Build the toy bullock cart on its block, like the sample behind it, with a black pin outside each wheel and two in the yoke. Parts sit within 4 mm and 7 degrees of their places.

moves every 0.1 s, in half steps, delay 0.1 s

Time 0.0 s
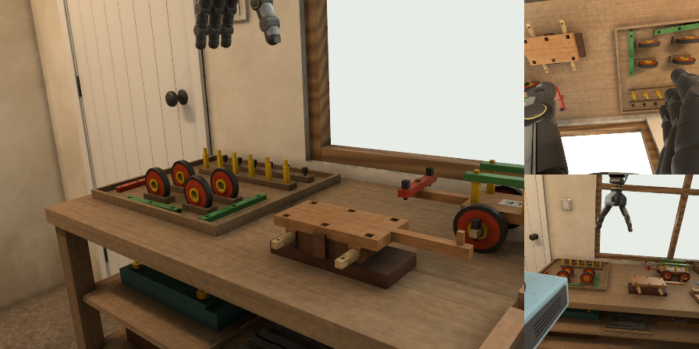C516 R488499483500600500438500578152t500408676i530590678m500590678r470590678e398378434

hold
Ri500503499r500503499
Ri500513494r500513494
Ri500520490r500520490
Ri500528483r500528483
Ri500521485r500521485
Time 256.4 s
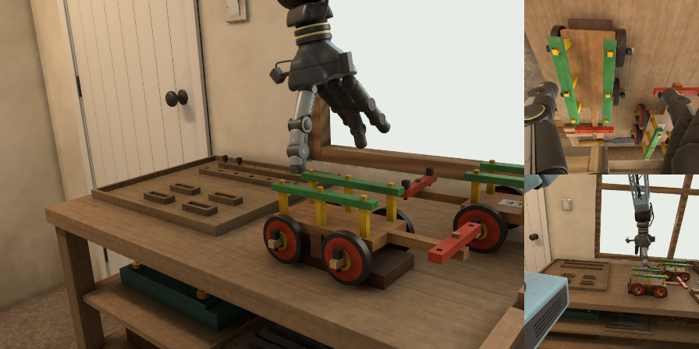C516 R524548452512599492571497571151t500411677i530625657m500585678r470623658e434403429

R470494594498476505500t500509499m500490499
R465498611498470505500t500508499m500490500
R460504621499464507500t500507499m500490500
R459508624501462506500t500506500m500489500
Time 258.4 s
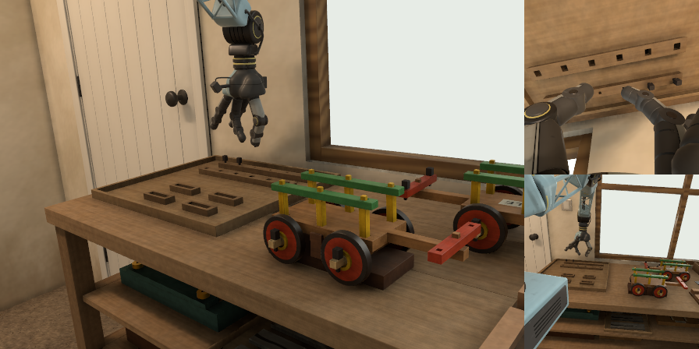C516 R485563572496600503442495581037t500463676i530625657m500523678r470623658e439441479

R473536584504476500500t500502499i500499501m500495499r500501499
R479534564504482500500t500506497i500494505m500489496r500498501
R485532543503490501500t500503500i500500501m500501500r500502498
R494532522502496499500t500502500m500501500r500503497
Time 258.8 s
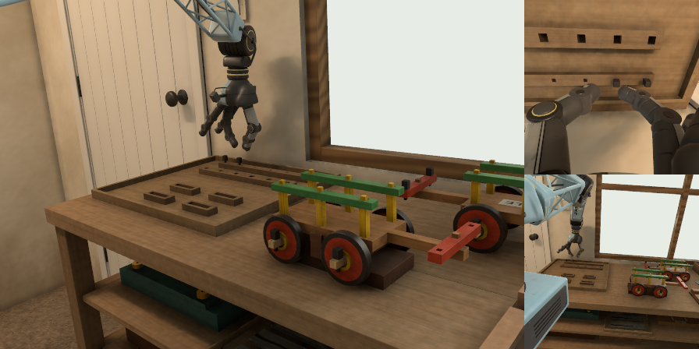C516 R479571591494600505428492569022t500472675i530623658m500517677r470622660e436457492

R498522508t500506499i500498502m500494498r500502498
R498510501t500500501i500502499m500503501r500504496
Rt500501500i500501499m500501501r500504496
Rt500500501i500502498m500507502r500505496
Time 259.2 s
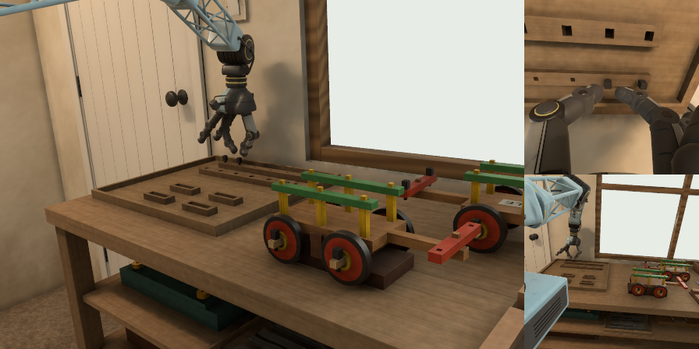C516 R478575594494600505427492567015t500477675i530622659m500514676r470619662e435461494

Rm500504501
Ri500501499r500505496
Rr500504496
R502508499r500502498
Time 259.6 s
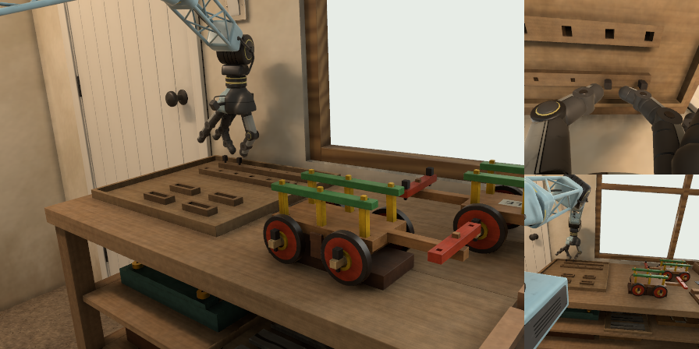C516 R478575594494600505427492568021t500476676i530624657m500521678r470622659e435461494

R503522498
R503530496
R503528496
R502518499
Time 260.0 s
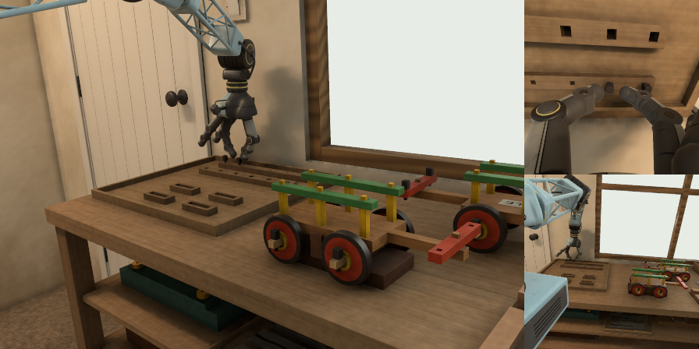C516 R478579593494600505427492568021t500476676i530625657m500521678r470624657e436464494

hold
hold
hold
Rt500503500m500497500
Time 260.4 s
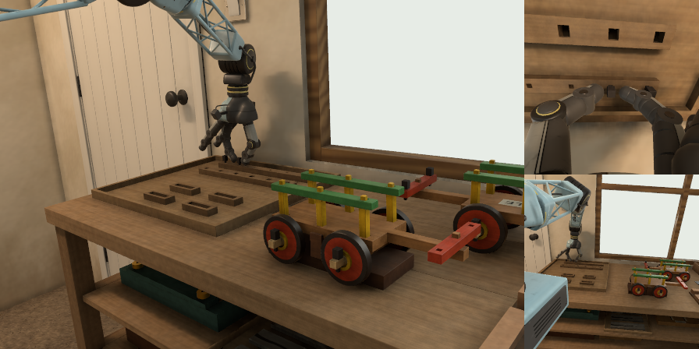C516 R478581593494600505427492568021t500477676i530625657m500521678r470624657e436465495

Rt500505500m500496500
Rm500496500
Rt500505500m500496500
Rt500505500m500496500
Rm500496500
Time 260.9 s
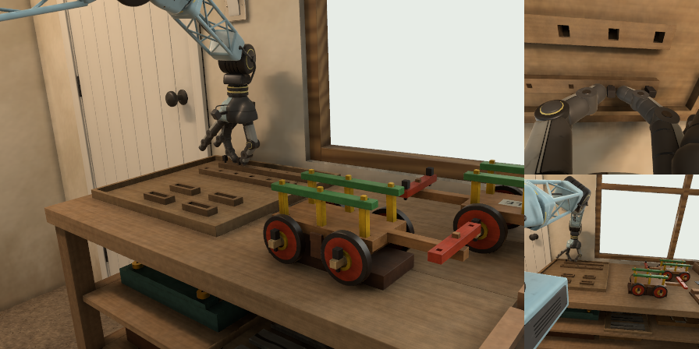C516 R478581593494600505427492568012t500481676i530625657m500517678r470624657e436465495

Rt500501500m500499500
Rt500506497i500497503m500488495r500497503
Rt500513494i500493506m500478490r500493506
Rt500518492i500493506m500472486r500493506
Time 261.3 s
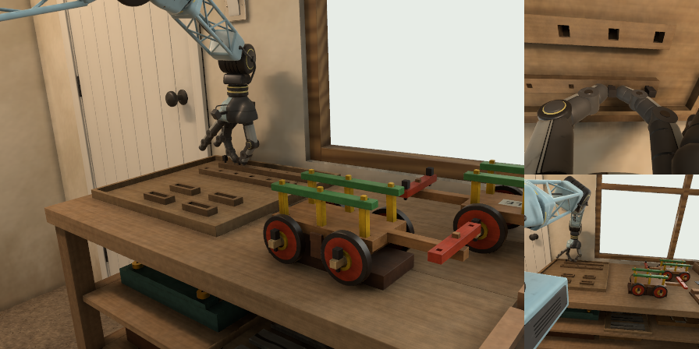C516 R478581593494600505427492568008t500483676i530624657m500515678r470624657e436465495

Rt500517492i500492506m500474487r500492506
Rt500518492i500492506m500474487r500492506
Ri500492506r500492506
Ri500492505r500492505
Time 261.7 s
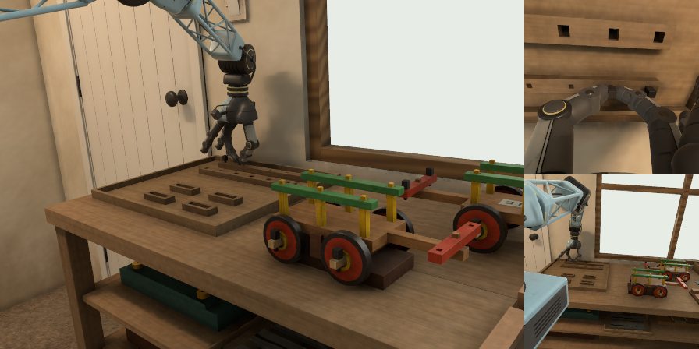C516 R478581593494600505427492568006t500484675i530615665m500514677r470615665e436465495

Ri500492505r500492505
R500490500i500492505r500493504
R500472500i500492505r500493504
R500454500
